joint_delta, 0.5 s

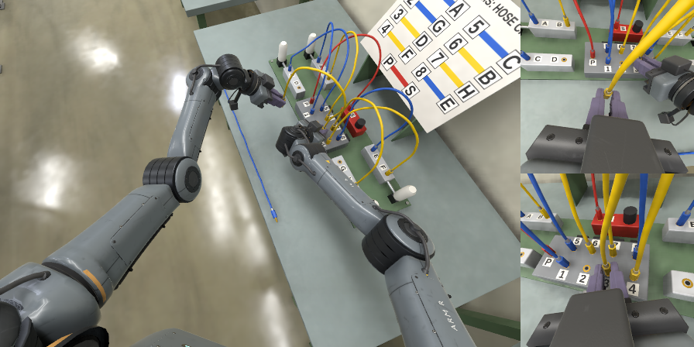R joints 54 1 -81 51 -1 -77 101, 692 -64 74, 69 -45 -57, -54 -84 1, 14. L joints 50 -3 21 43 -67 -62 -10, 709 100 154, 33 -63 -71, -89 -46 0, 14. Torso joints 465. Base. Camera 214 16 772, 35 11 -93, 29 -96 0

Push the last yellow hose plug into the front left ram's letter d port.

R494494499486501512500486 L498500502504495498504486 B500500500
